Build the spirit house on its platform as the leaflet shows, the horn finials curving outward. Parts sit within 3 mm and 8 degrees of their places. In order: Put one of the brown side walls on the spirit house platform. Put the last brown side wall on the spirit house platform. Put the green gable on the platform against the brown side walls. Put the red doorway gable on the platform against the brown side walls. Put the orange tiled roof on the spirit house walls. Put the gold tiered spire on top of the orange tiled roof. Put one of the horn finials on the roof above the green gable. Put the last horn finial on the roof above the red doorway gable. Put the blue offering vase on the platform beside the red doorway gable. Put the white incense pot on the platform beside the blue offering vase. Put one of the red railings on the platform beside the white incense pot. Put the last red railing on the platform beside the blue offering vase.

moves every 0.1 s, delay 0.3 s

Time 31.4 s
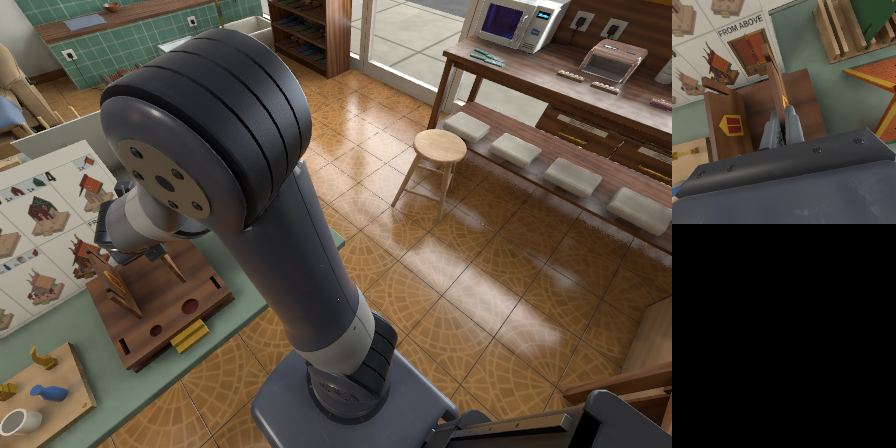C552 R401635340460582541572500569008e482530291

R501503500
R501506500
R501508500
R501508500
R501508500
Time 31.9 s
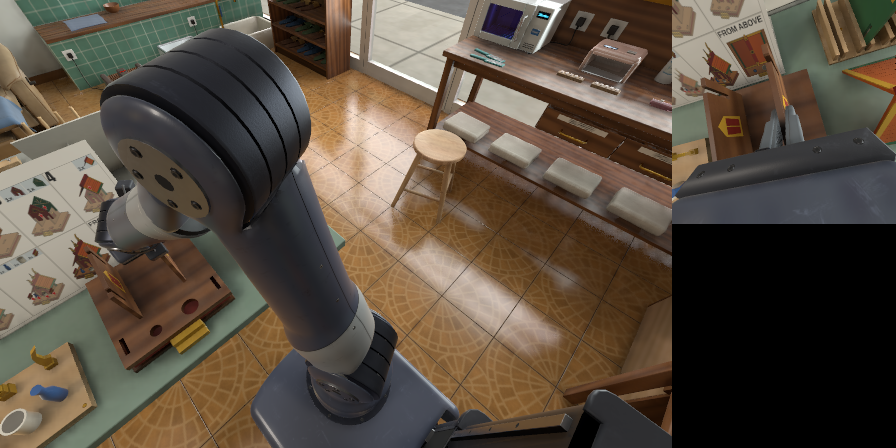C552 R401636340460582541572500569008e481531292

R501507500
R501504500
hold
hold
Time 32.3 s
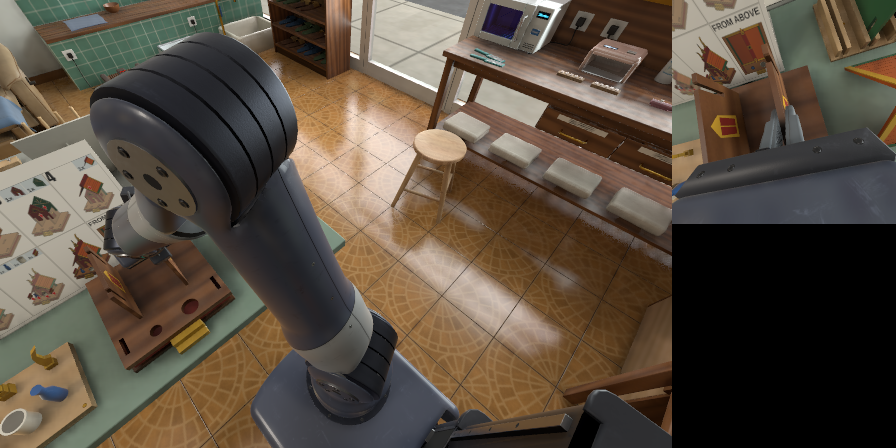C552 R402640340460582541572501569008e479532293

R501501500500500500515
R501501500500500500513
hold
hold
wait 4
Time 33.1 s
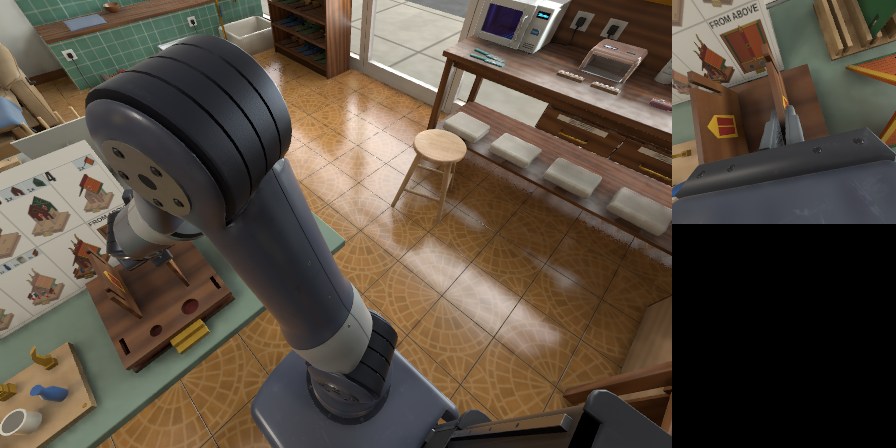C552 R401641340460582541572500569010e478532293

hold
hold
R503491498
R506482495
R509475493
